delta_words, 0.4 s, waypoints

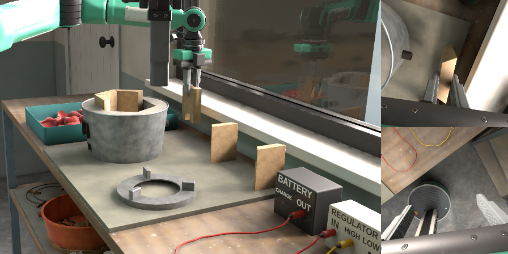R -36 108 639, 0 100 0, 7 0 -100, 110. L 13 327 1553, 0 100 0, 82 0 57, 20. Base. Camera 507, 1 28 96, 100 -3 0

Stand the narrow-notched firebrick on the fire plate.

R right 0 tipaway 0 L left 59 up 95 near 40 cw 3 close 20 B500500500
